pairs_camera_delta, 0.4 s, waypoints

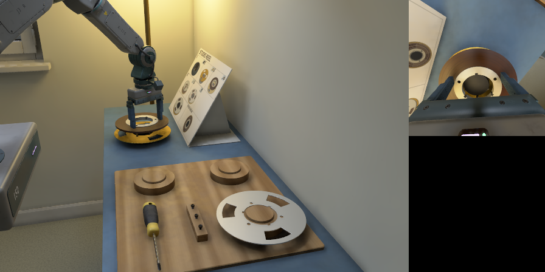R -201 -55 1236, 0 92 40, -70 28 -65, 105. Base. Camera 1320, 0 -92 -40

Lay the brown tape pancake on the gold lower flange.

position x=-3 y=+1 z=+10 rotation rx=+0.1 ry=+0.7 rz=+0.3 grip=-10 | base forward=+0 left=+0 turn_left=+0.0
